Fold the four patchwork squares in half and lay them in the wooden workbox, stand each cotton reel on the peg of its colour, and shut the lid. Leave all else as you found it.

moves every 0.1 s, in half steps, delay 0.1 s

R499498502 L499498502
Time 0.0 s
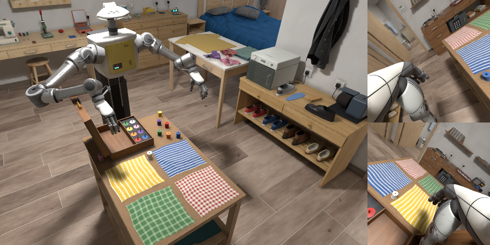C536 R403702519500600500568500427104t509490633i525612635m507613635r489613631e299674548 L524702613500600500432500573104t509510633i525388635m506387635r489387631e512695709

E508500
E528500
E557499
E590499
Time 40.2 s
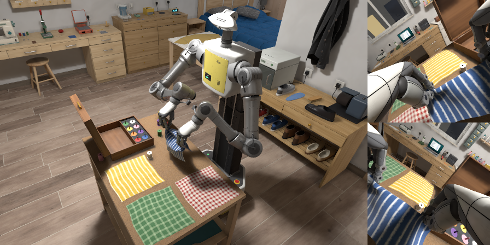C536 R478716538503600494417499445000t518547632i527557637m507557635r489552631e459705624 L502717502495600505584501555000t519448631i526438637m506441633r489445631e595720499

Rt503527486 L501494503t502478488i496526489
Rt503527486 Lt502478488
Rt503527486 Lt502478488
Rt503527486 Lt502478488
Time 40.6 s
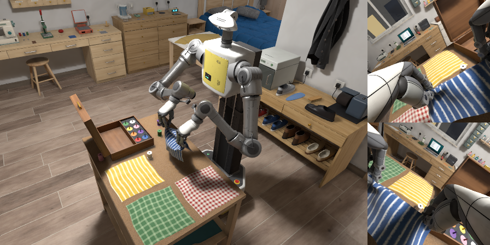C536 R478715537503600494417499445000t518547632i527557637m507557635r489552631e459704624 L502716502495600505584501555000t519448631i525437637m506441633r489445631e593719499

Rt503527486 Lt502478488
Rt503527486 Lt502478488
Rt503527486 Lt502478488
Rt503527486 Lt502478488
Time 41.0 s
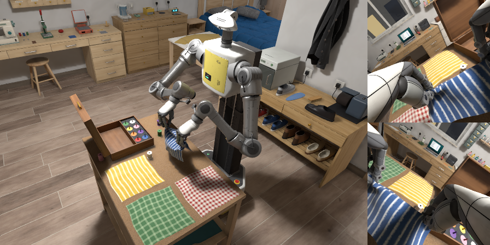C536 R478715537503600494416499445000t518547632i527557637m507557635r489552631e459704624 L502716502495600505584501555000t519448631i525437637m506441633r489445631e593719499

Rt503527486 Lt502478488
Rt503527486 Lt502478488
Rt503527486 Lt502478488
Rt503527486 Lt502478488
Rt503527486 Lt502478488
R498498503499500502500t503527486 L496498502t502478488
R489496505498500503500t503527486 L488496504499498502500t502478488
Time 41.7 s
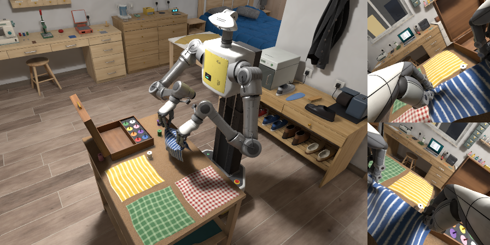C536 R478715537503600494416499445000t518547632i527557637m507557635r489552631e459704624 L502716502495600505584501555000t519448631i525437637m506441633r489445631e593719499

R477496506497500505500t503527486 L477494506497498505500t502478488
R466496508496500507500t503527486 L466494508496500507500t502478488
R455494511493500507500t503527486 L455494511494500508500t502478488
R445494514491500511500t503527486 L446494512492500512500t502478488
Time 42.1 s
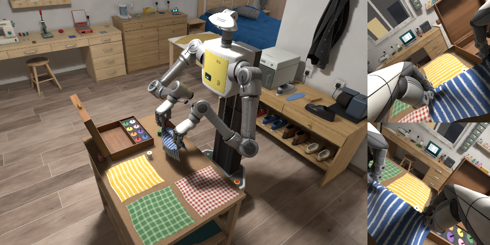C536 R472715538499600491417494445000t518547632i527557637m507557635r489552631e457703627 L496715502492600503583505555000t519448631i525437637m506441633r489445631e590720499

R438494514491500513500t503527486 L440494515491500513500t502478488
R437496516491500513500t503528486 L437494516491500513500t502478488
R437494516491500513500t503528486e471482551 L436494517491500513500t502478488
R437496518491500513500t503528486e472480553 L437496518491500513500t502478488
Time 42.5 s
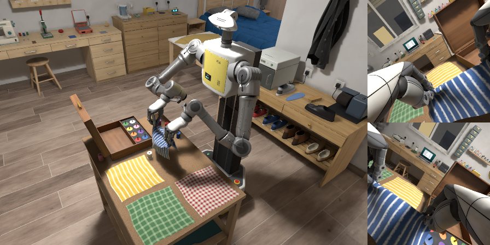C536 R461714540491599486418485445000t518547632i526557637m507557635r489552631e452701636 L484714504485599498582514555000t519448631i525437637m506441633r489445631e581720501

R437496518491500513500t503528486 L437496518493500514500t502478488
R439498520489500512500t503528486 L440496518493500514500t502477488e465498510
R439498520489500512500t503528486 L439496520491500513500t502477488
R438498521491500513500t503528486 L439498520491500513500t502477488r500501500
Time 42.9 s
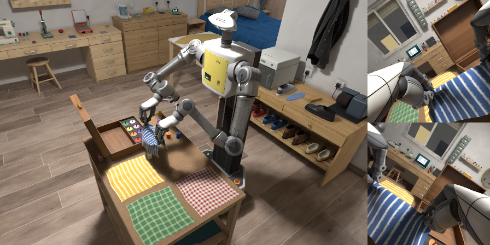C536 R445713544481596479420473447000t518546632i526557637m507557635r489552631e447697647 L469713508475596491580526554000t519448631i525437637m506441633r489445631e572721503

R437498523491500513500t503528486 L440500522490500515500t502477488
R438500524491500513500t503528486 L441502523490500515500t502477488
R440502525491500513500t503528486 L440500525491500513500t502477488
R440502525491500513500t503528486e496486550 L438500524493500514500t502477488
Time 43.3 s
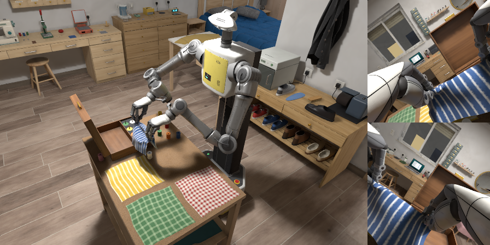C536 R431713548472592474423462449000t518546632i526557637m507557635r489552631e446695658 L455714512466593485577537552000t519448631i525437638m506441633r489446631e565721508

R440502525491500513500t503528486 L440502522493500514500t502477488
R441502523491500513500t503528486 L441504523491500513500t502477488e466496516
R441504523489500512500t503528486 L443504525491500513500t502477488m500506498e465494517
R442504526489500512500t503528486 L442504526491500513500t502477487e465496520
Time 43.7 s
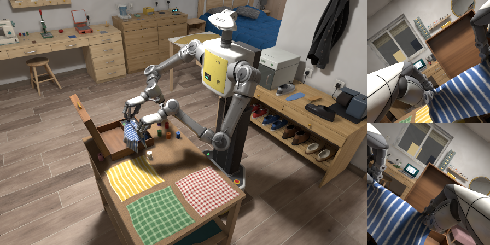C536 R420714553465588469426454451000t518546633i526557637m507557635r489552631e445693668 L443714517459589480574545550000t519448631i525437638m506441633r489446631e557721512

R442504529491500513500t503528486 L442504526493500514500t502477487e465496525
R442506529491500513500t503528486 L442506529493500514500t502477487e463486509
R441506528491500513500t503528486 L443506527491500513500t502477487e458476494
R443508527491500513500t503528486 L445506526491500513500t502477487e458478501
